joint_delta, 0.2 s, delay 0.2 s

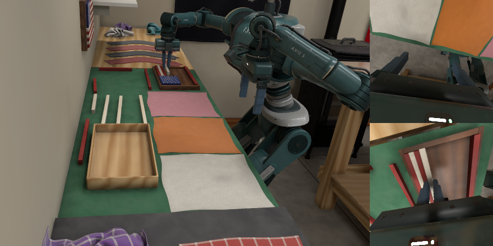R joints 79 74 -76 124 -91 94 -42, 362 -309 52, 0 0 -100, -100 -3 0, 11. L joints 101 108 -69 132 110 -115 28, 219 420 172, 0 0 -100, 0 -100 0, 110. Torso joints 317. Base. Camera 582 1309 535, -18 -88 -43, -98 17 8

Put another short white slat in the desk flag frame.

R491497495497490490500497
